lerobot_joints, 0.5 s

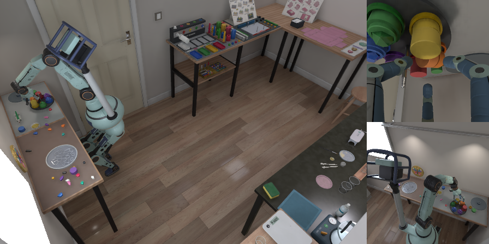R joints 19 7 113 -38 56 57, 335 -263 87, -18 -53 -83, 65 -70 31, 57, tips 0 -36 147, 31 18 147, -32 18 146. Torso joints 152. Base. Camera 294 1712 1411, -42 -56 -71, -80 59 1
{"j1.pos": 18.8, "j2.pos": 7.0, "j3.pos": 113.1, "j4.pos": -37.7, "j5.pos": 55.6, "j6.pos": 56.8, "grip.pos": 40, "thumb_x.pos": 0.0, "thumb_y.pos": -36.1, "thumb_z.pos": 146.7, "index_x.pos": 31.1, "index_y.pos": 18.2, "index_z.pos": 147.0, "middle_x.pos": -32.1, "middle_y.pos": 18.1, "middle_z.pos": 146.2, "t1.pos": 151.6, "forward.pos": 0.0, "left.pos": 0.0, "turn_left.pos": 0.0}

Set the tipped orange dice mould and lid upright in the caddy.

{"j1.pos": 20.8, "j2.pos": 6.8, "j3.pos": 115.8, "j4.pos": -38.0, "j5.pos": 49.7, "j6.pos": 56.5, "grip.pos": 40, "thumb_x.pos": 0.0, "thumb_y.pos": -36.1, "thumb_z.pos": 146.8, "index_x.pos": 31.0, "index_y.pos": 18.2, "index_z.pos": 147.1, "middle_x.pos": -31.9, "middle_y.pos": 18.2, "middle_z.pos": 146.2, "t1.pos": 151.6, "forward.pos": 0.1, "left.pos": 0.0, "turn_left.pos": 0.0}
